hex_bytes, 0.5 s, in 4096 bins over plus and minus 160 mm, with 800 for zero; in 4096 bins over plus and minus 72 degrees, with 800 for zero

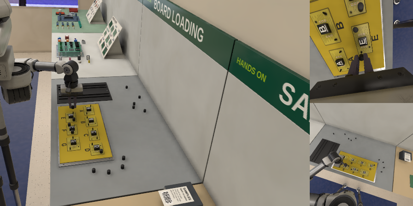R -384 816 1380, 0 100 -1, -95 0 -30, 14. Base. Camera 1729, 4 48 88, 100 -9 0

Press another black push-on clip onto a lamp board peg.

7FD807904800800800FF1800800800
